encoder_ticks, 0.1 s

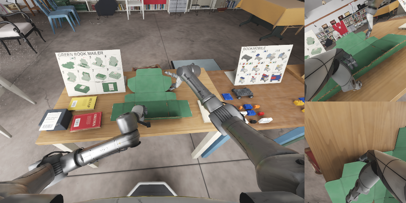R joints 47 18 -25 59 54 -62 149, 848 -122 77, 61 75 -26, -16 -20 -97, 104, tips 9 -10 133, 24 113 135, 6 113 136, -11 113 131. L joints 20 29 -60 117 -8 -73 73, 529 44 44, 14 -18 -97, -99 7 -16, 48, tips 13 -19 134, 25 -82 135, 6 -83 135, -12 -83 131. Torso joints 787. Base. Head 0 50. Camera 132 0 680, 64 -1 -77, -1 -100 0
2584,2256,1764,2717,2660,1347,3741,104,9,-10,133,24,113,135,6,113,136,-11,113,131,2279,2374,1367,3383,1959,1214,2874,48,13,-19,134,25,-82,135,6,-83,135,-12,-83,131,787,0,0,2048,2043,2620

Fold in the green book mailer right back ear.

2583,2257,1764,2718,2660,1346,3742,104,9,-10,134,24,112,135,6,113,136,-11,113,131,2306,2356,1373,3373,2014,1156,2860,48,13,-18,134,25,-83,135,6,-82,135,-12,-83,131,787,0,0,2048,2042,2620
